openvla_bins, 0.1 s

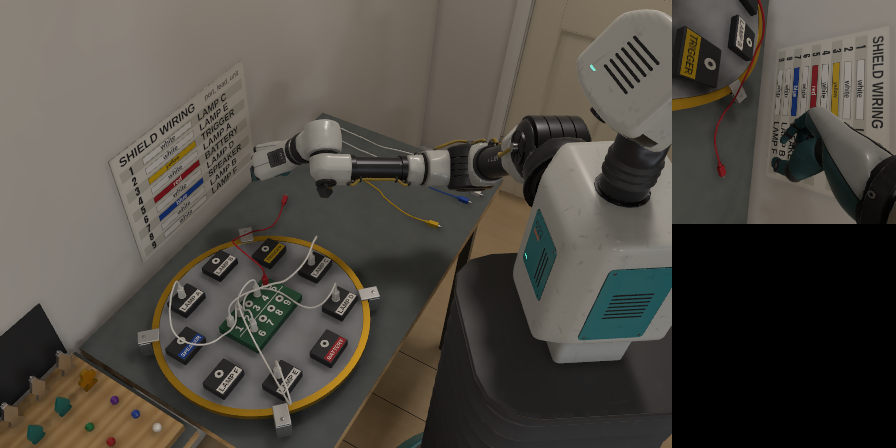R -158 -113 1468, -18 10 98, -95 25 -20, 13, tips 15 26 124, 15 66 125, 6 43 74, -10 40 66, -22 39 59. Base. Camera 1142, 0 -69 -72

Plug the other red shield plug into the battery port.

130 125 135 129 137 139 36 128 128 128 128 128 128 128 128 128 128 128 128 128 128 128 128 128 128
